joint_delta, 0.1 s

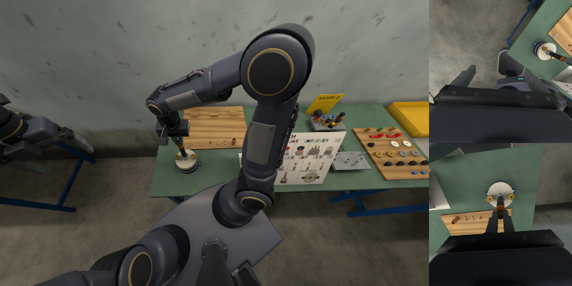R joints -40 23 -13 110 -15 58 -113, 377 -73 249, 0 0 -100, 51 86 0, 11. L joints -14 4 1 92 -19 89 16, 384 226 409, 0 0 -100, 0 -100 0, 110. Torso joints 586. Base. Head -32 59. Camera 30 -35 764, 44 -27 -86, -52 -85 0

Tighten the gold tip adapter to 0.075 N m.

R459505450498523499754489 B500500500 E500500
